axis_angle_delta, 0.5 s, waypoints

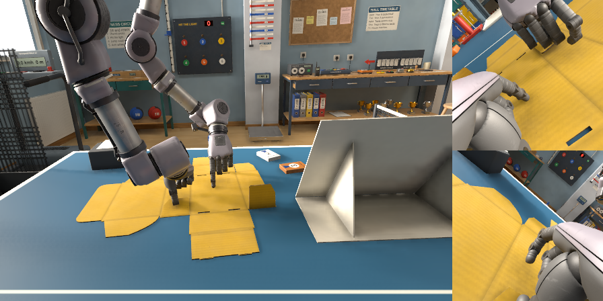R -40 -25 13, 2 17 -99, 14 98 17, 26, tips 15 18 107, 23 75 110, 5 43 74, -11 40 66, -27 37 59. L 98 64 12, 0 -1 -100, 17 98 -1, 72, tips 15 13 123, 26 -106 124, 5 -43 75, -11 -40 66, -27 -38 60. Base. Camera -50 -731 401, 21 91 -35, 97 -24 -4

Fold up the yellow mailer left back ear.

right position: -0.1 -1.5 7.7; rotation: 0.98 -0.18 0.00 0.4; gripper: 2.7; thumb: 0.0 -0.1 0.1; index: 0.0 0.0 0.0; middle: 0.0 0.0 -0.1; ring: 0.0 0.0 -0.1; little: 0.0 0.0 0.0
left position: -0.3 0.1 -1.0; rotation: 0.88 -0.44 0.16 0.6; gripper: 5.7; thumb: 0.4 -1.7 0.4; index: -0.2 1.6 0.4; middle: 0.0 0.0 0.0; ring: 0.0 0.0 0.0; little: 0.0 0.0 0.0
